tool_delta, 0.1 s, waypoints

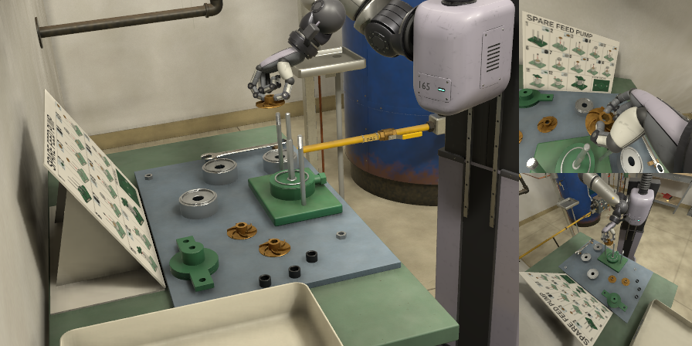R -16 435 1301, -17 88 -44, -93 0 37, 9, tips 15 24 90, 15 53 91, 6 38 53, -8 36 47. Base. Camera 658, -3 41 91, 100 8 0

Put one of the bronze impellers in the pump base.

R495465502486500526491t500506497i501493496m500500500r500499501 B500500500
